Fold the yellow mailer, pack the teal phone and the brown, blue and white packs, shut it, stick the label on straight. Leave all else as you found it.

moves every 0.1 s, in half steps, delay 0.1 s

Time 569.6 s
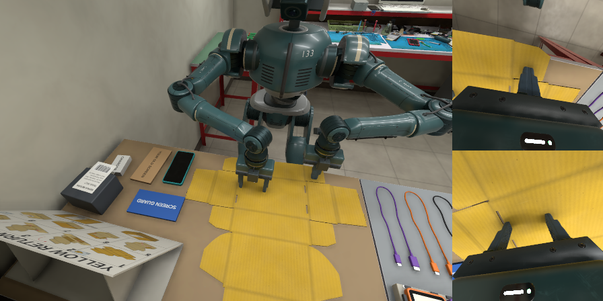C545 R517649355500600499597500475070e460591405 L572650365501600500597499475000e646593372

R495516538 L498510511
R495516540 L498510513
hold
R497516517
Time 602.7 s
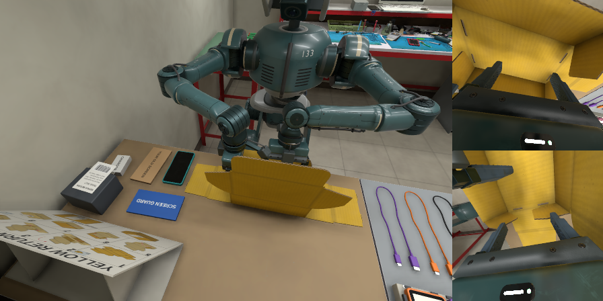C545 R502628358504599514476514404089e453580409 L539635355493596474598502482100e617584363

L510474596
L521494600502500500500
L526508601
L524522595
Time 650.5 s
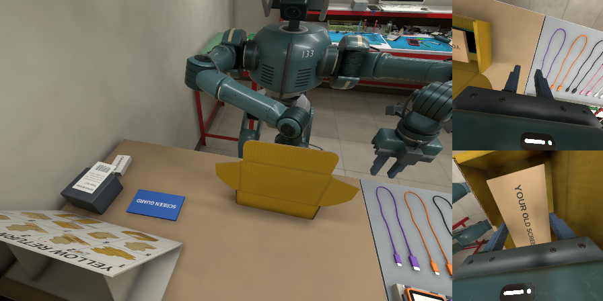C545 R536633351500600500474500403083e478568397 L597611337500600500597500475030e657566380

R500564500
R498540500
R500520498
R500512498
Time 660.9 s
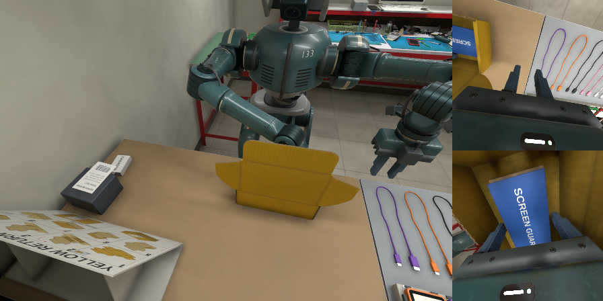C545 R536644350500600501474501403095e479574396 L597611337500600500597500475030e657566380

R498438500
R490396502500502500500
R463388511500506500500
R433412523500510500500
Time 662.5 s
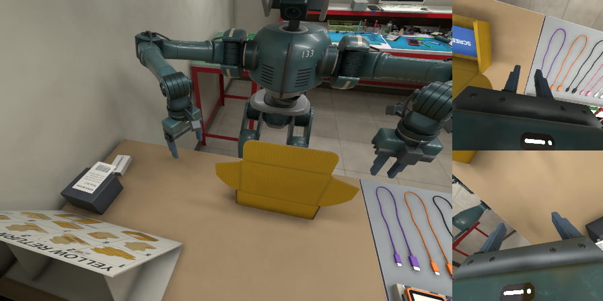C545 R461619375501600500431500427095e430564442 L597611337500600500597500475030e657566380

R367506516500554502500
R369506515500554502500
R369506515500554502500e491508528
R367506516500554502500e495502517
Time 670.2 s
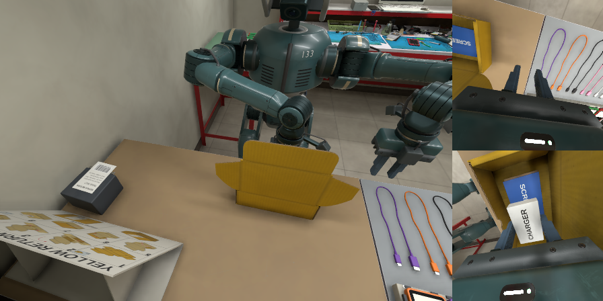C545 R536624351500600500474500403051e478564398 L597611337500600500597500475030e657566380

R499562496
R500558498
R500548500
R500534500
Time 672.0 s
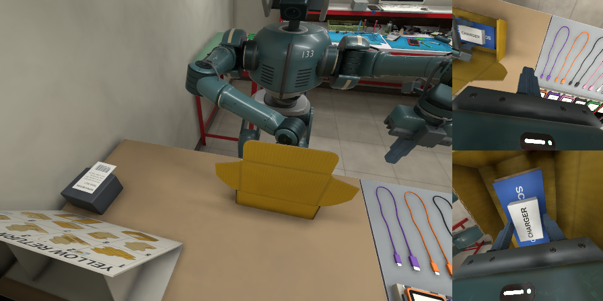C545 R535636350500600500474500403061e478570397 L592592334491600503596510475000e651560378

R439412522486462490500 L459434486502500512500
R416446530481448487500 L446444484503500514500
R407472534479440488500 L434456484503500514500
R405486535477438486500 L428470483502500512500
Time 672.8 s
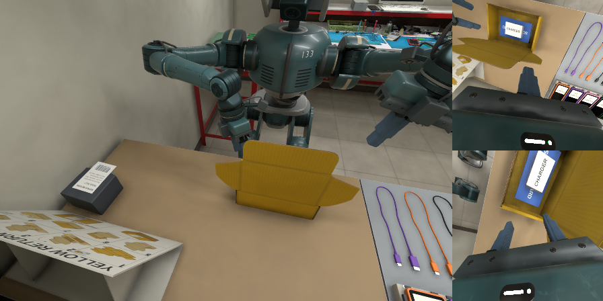C545 R505614362523595480538473412061e439567425 L567573328473596507593528475000e630552372

R417486504477438488500 L416500498502500508500e442492493
R430486475477438488500 L417502504
R441486448477438488500 L418504510501500504500
R453484426479438488500 L419510516
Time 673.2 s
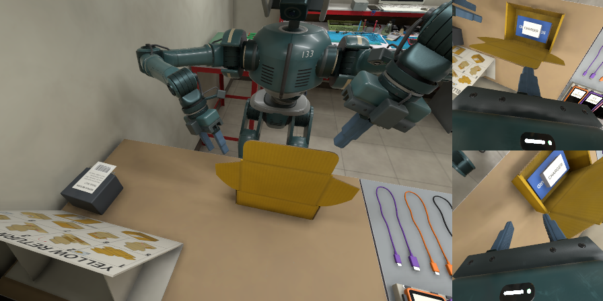C545 R488611363541589479568455442061e429574439 L550572327468594509591533475000e617550370

R460484420479442488500 L426514516
R478490447486462492500 L453508511
R492498479
hold
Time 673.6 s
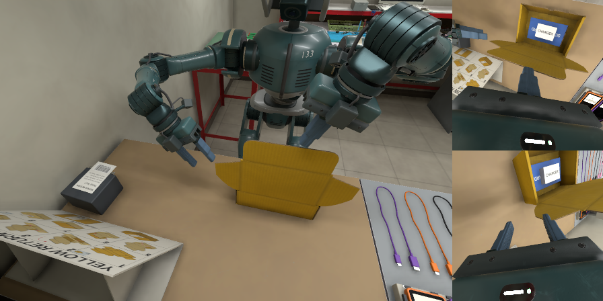C545 R480608349556582485579442477061e434578429 L535574330467594509591534476000e607551369

R500500500498500500500
hold
R500500500
hold
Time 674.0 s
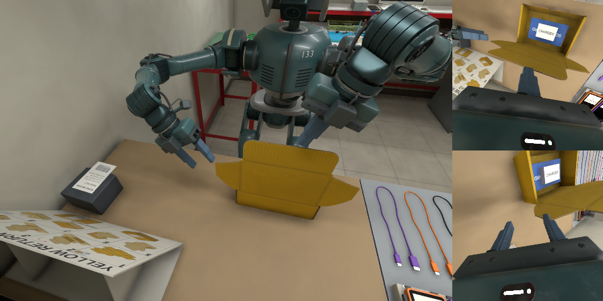C545 R480608349556582485579442479061e434578429 L535574330467594509591534476000e607551369

hold
R501500494500500502460 L500510500
R504500489500500502460 L500518500500498500500
R506500487500500500460 L502520500
R504500487500500500460 L502514500
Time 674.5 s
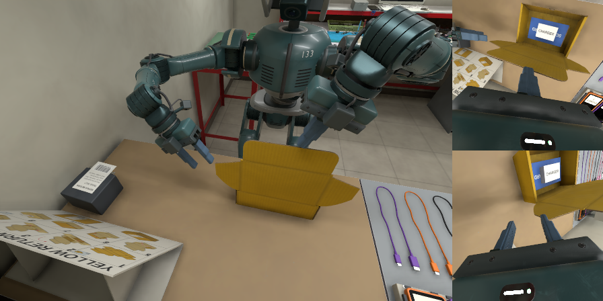C545 R480608347555582485579443479048e435578428 L535576330467594509591534476000e608552369

R502500491500500500461 L500508500
hold
R500500500
hold
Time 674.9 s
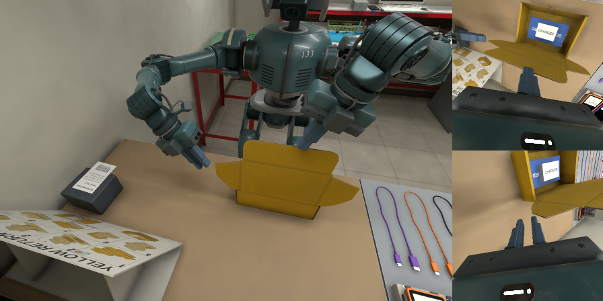C545 R481608346555582485579443479012e436578426 L536577330466594509591535476000e609552369

hold
R500500498
hold
hold
R504500497 L502508508
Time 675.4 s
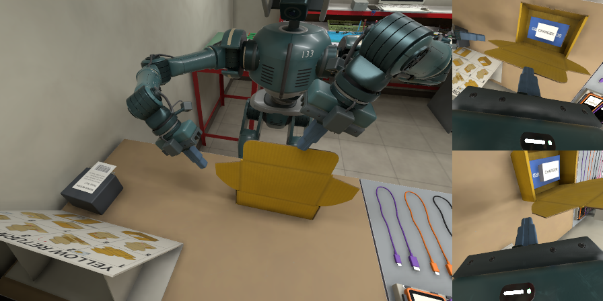C545 R481607346555582485579443479000e436578426 L536577330466594509591535476000e609552369

R509500494 L504508520
R511500492 L507510527
R511502492 L508514531
R511502492 L508522533
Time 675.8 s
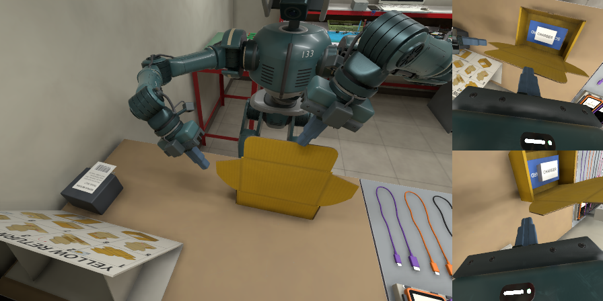C545 R482607345555582485579443479000e437578425 L537577334466594508591535476000e612552369

R511502492 L509528535
L509536535
L508546529
L507556523e526512499
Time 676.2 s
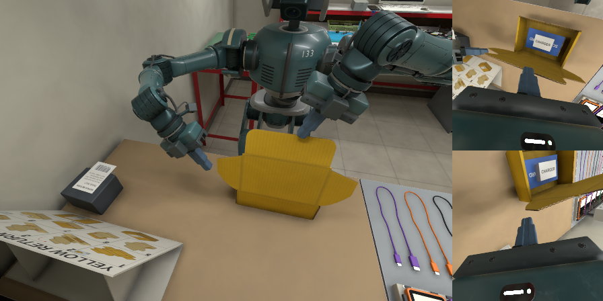C545 R484607344555582485579443479000e438578424 L539579342465593508590535476000e620553369

R499502496 L506560519e524516497
L505550517e522516498
L505546515
L504548509
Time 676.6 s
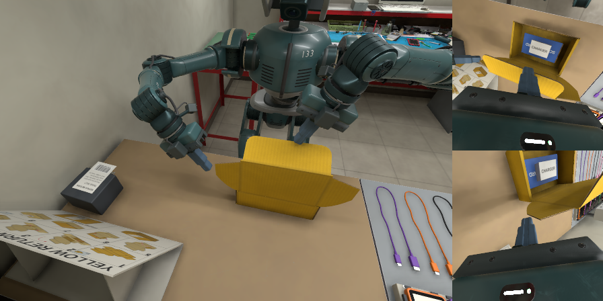C545 R484607344555582485579443479000e438578424 L540589346466594509591535476000e625556369

L502550502
L499550496
L498550490
L497546484
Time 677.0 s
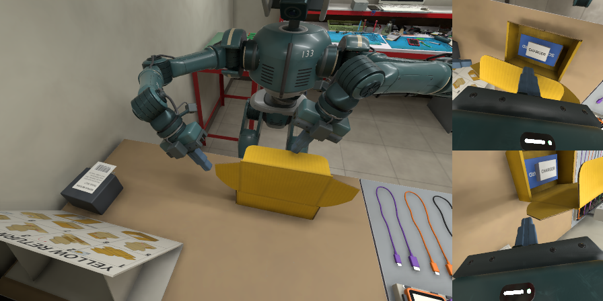C545 R484607344555582485579443479000e438578424 L540598347467594509591535476000e627560368

L496542478
L495536474
L496526478
L500502498
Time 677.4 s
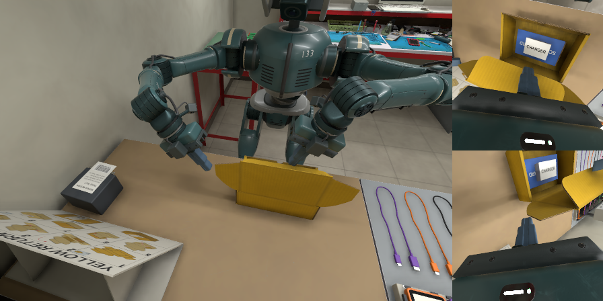C545 R484607344555582485579443479000e438577424 L539606343467594509591534476000e626564366

L505478517
L507458525
L507452523
L506450519e504470509
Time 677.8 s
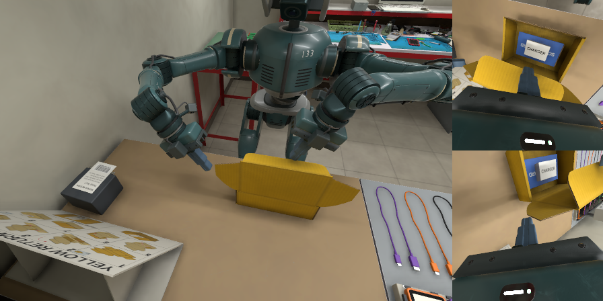C545 R484607344555582485579443479000e438577424 L540600346467594509591534476000e627562367

L511452516
L545456510501500504500
L579462499502502510500
L601472487504500511500
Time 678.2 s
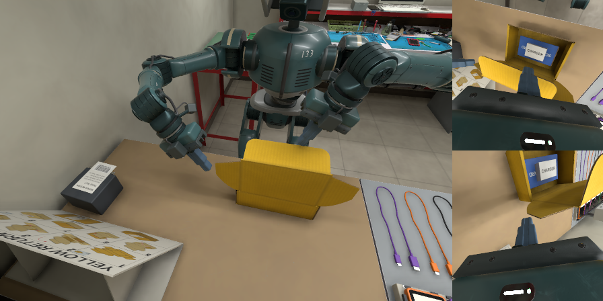C545 R484608344555582485579443479000e438578424 L546591349465593509590536476000e630558369

L601482476504500511500
L594498461504500511500e568524528
L590516448504500511500e556526524
L584528437504500511500
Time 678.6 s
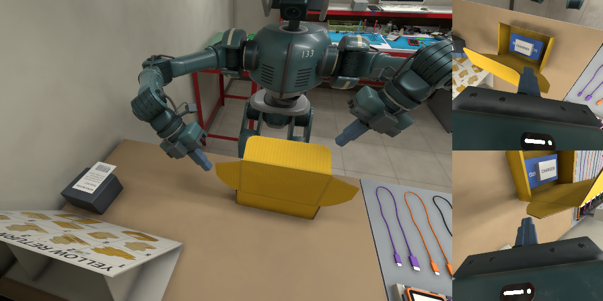C545 R484607344555582485579443479000e438578424 L566588342457590511587544477000e647562375

L577536432504500509500
L558546430502500512500
L535558430502500512500
L500572435502500512500
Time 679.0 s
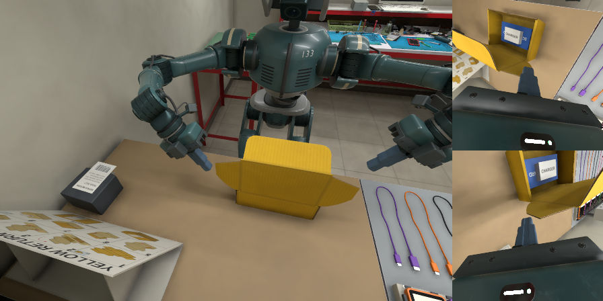C545 R484607344555582485579443479000e438577424 L581597328449585513582552479000e654569377

L473576446502500510500
L474552468501500506500
L488518488
hold
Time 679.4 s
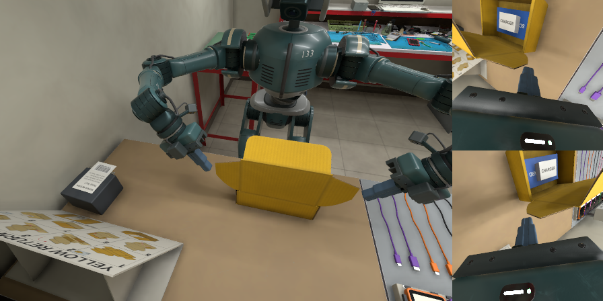C545 R484608343555582485579443479000e438577424 L578609319445582515579557479000e648576373

hold
L500500500
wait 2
R507500503 L495500505
R513500504 L489500508
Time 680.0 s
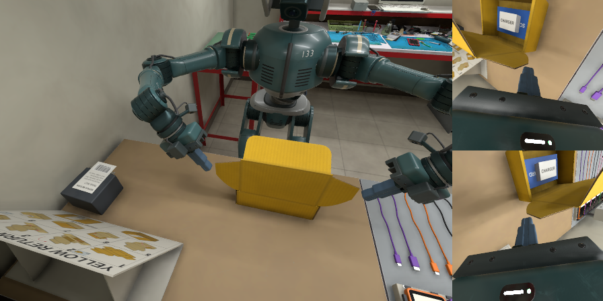C545 R484607344555582485579443479000e438577424 L577609319445582515579557479000e648576373

R517498505 L486500511
R517500505 L488500512
R511500504 L491500508
L495500505
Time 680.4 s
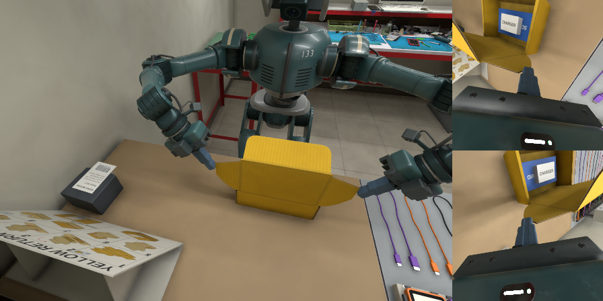C545 R487607345555582485579443478000e438577424 L575609321445582514580557479000e649576373

R506500499
hold
L494500501
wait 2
R507500507 L498500509
R511500514 L499500516e514494510
R515500524 L499500527
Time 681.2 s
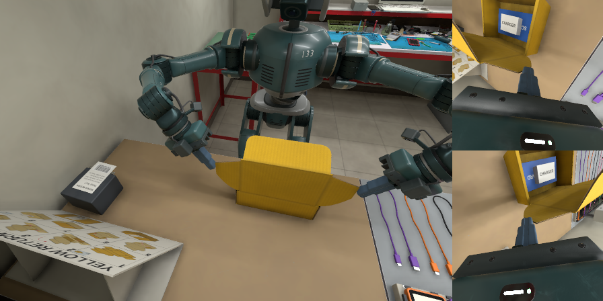C545 R487607345555582485580443478000e438577424 L576609322445582514580557479000e649576373

R520500529 L496500533
R526498530e489496516 L493500538
R530498529e489492518 L490500541
R536498528 L484500542
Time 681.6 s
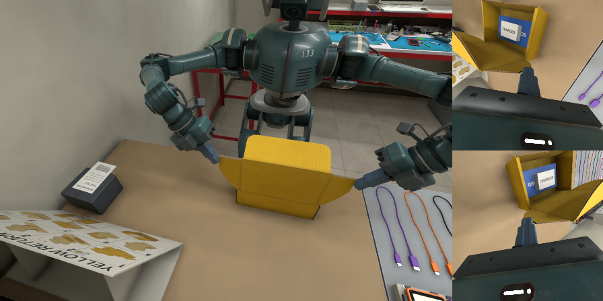C545 R490608350554583485580444478000e435577428 L576609327445582514580557479000e654575376

R537500525 L479500541
R543498520 L473500540
R546498516500500498500 L468502537
R549500509 L461502532
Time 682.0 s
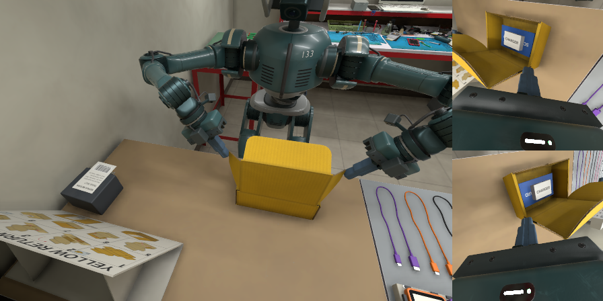C545 R497607356555583485580444478000e434576430 L572609336445582514580557479000e656576378

R551500502 L458502526
R552500494 L451502522e479492486
R545500489 L456502513e477492484
R509500496 L488500502e495496497
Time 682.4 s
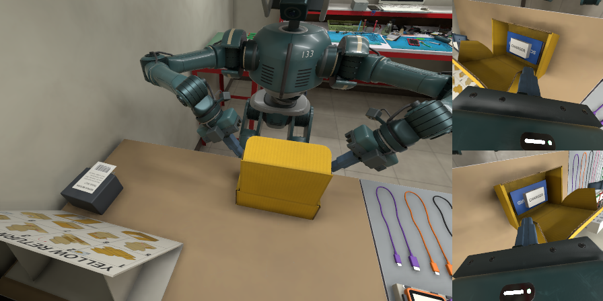C545 R507607357555582485579443478000e436576426 L564609341445582514579557479000e654575376

R471500508500500498500 L529500492e516502511
R445500509 L553500482e523504516
R437500502 L555500471e519504513
R433500493 L554500461
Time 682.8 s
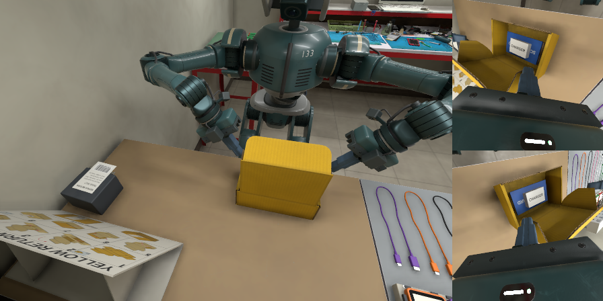C545 R504607357555582485579443479000e435576428 L567609340445582514579557479000e655575377

R440498483 L544498455
R473484454 L500484447
R508472427 L456470441
R529478429504500501500 L438476453504500499500
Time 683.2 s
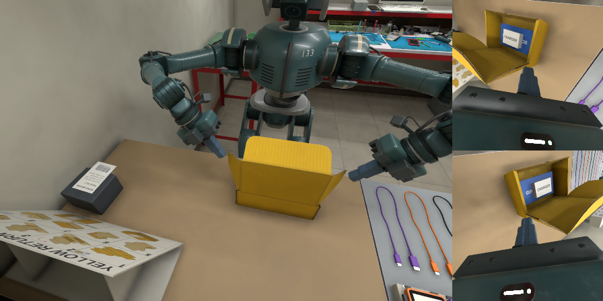C545 R493606353556582485579442479000e435576429 L574607331444582515579557479000e655575377

R533492449506500499500 L446490472506500499500
R531498472504500499500 L460498492
R530500486 L468498502
R529498494 L471500508
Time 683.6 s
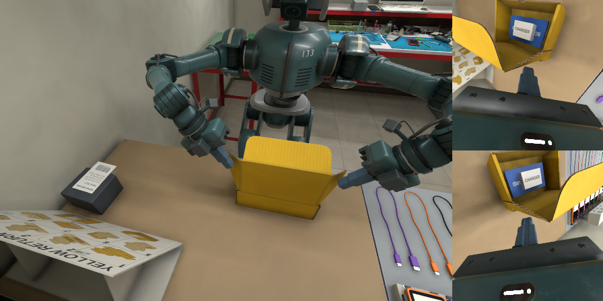C545 R499603341556582488579443477000e444575417 L563604324445582518579558481000e642573370

R530498496 L471500510500500500500
R524500495 L479500508
L489500504
hold
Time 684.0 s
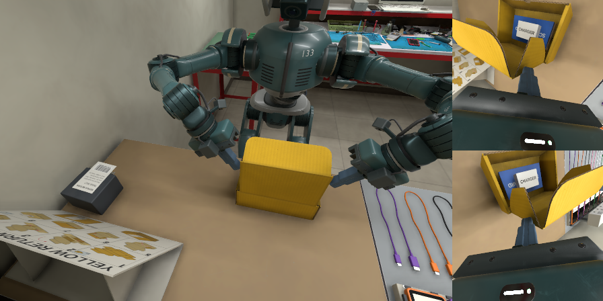C545 R503603340555582488579443477000e446574415 L559604326446582517580557481000e640573369

hold
hold
R513498504 L490500510500500502500e500494500
R516498511498498498500 L491500518498500502500e511494506
R521498524492496500500 L494502532493500503500
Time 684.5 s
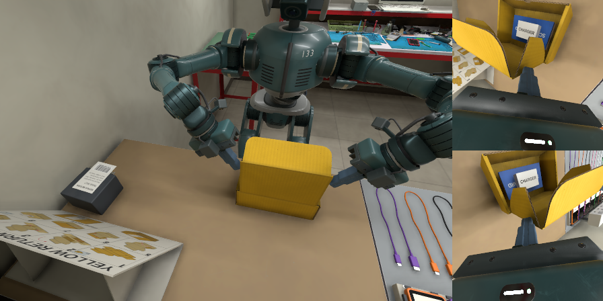C545 R503603341555583488579444476000e446574415 L559604326446582517580556482000e640573369

R524502538484496501500e468498535 L499506545487500507500
R528508552478498500500e457502549 L501512559481502508500
R529516557476498501500e457504553 L502520565479502508500
R530526559476498503500e463512550 L502530565477502508500
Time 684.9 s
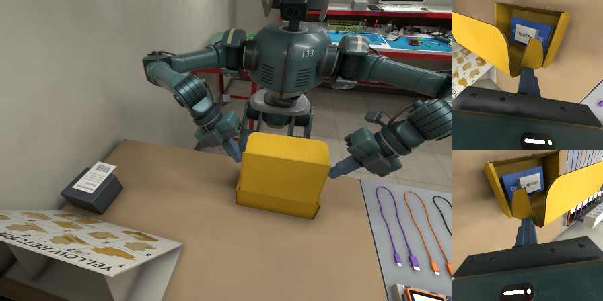C545 R505604349552582478581444483000e440574422 L561605334444582506579556476000e649573374

R529534555476496503500e465518550 L502540563477504508500
R528542552476496503500e472516544 L501550557477504508500
R527550546474496503500 L500556551477504508500
R526556540474496503500 L499564545479504508500
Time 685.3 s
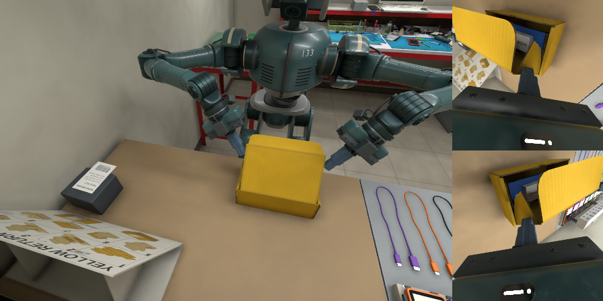C545 R508611360548580464584446493000e432576433 L564612345440579491576554465000e662575382

R522554530478496502500 L499560535479504508500
R508534521 L506540521
R490508510 L517514505500502502500
R470490504503498495500 L529494490506502499500
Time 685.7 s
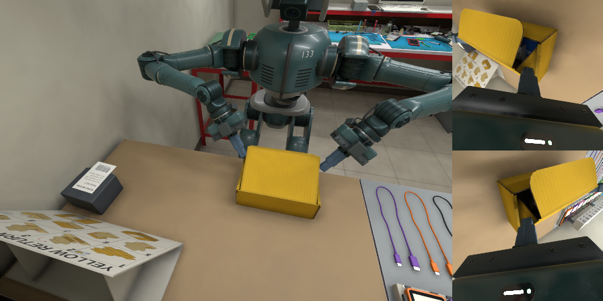C545 R509619365547576455585448501000e428580441 L566621350436575483574553458000e669580389

R461480508509502496500 L535480481509500496500
R474462523519508502500 L525462471524498489500
R492448540529512511500 L511448463539498480500e452464450
R502438551533514514500 L501438461544498475500
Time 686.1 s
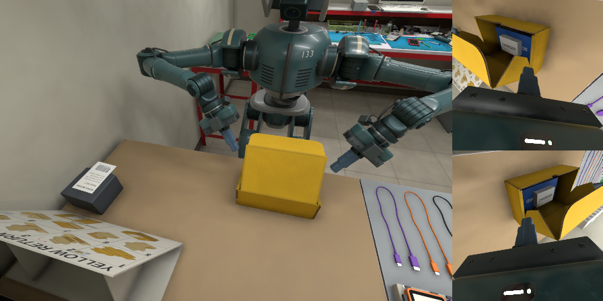C545 R503613369545580460585448493000e427579445 L571615345441580492577554465000e669579390

R504442550531516514500 L499440465542498476500
R503462534520510508500e510462488 L500460480528498484500
hold
hold
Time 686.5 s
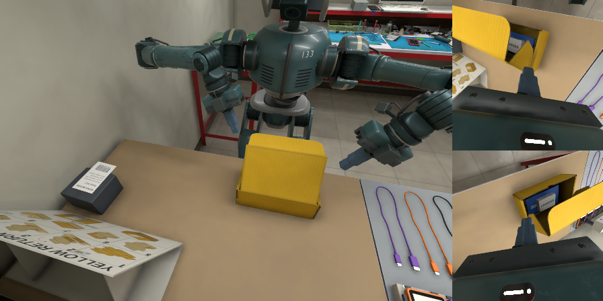C545 R504604377536589472588458478000e429570442 L571605340452587513584550479000e656571378

R500502500
hold
hold
R525468491 L480484481
R553440482 L457472468
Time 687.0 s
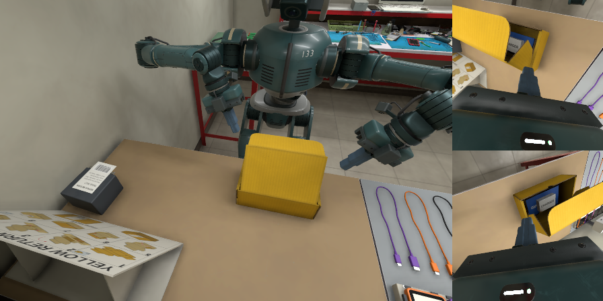C545 R504604377536589472588458478000e429569442 L571605340452587512584550479000e656571378

R581450474 L440472473
R597484475 L435484492
R607500473e566472420 L431494509
R609506473e571472425 L427502522
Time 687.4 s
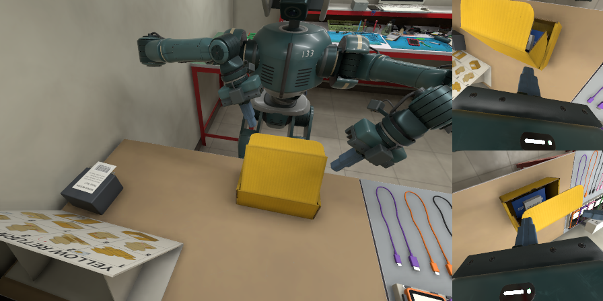C545 R518596373536589473588458478000e437563428 L561600335452587512584550479000e645568372

R605514472500500498500e574480431 L428508530
R595524474 L435510535
R560528482 L461512530
R523532493 L488514525
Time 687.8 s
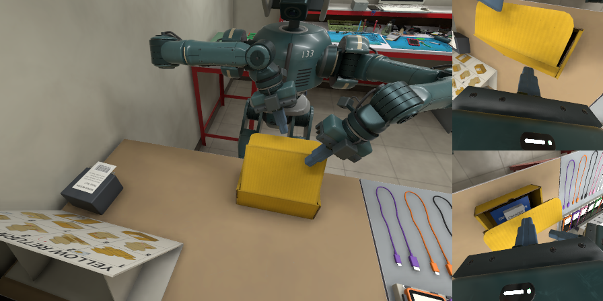C545 R540598367536589473588458478000e452559414 L546602341452587512584550479000e637567369

R503544506 L505516524
R500558510500498500500 L507520527
R499562504 L507520525
R497554494 L506520521
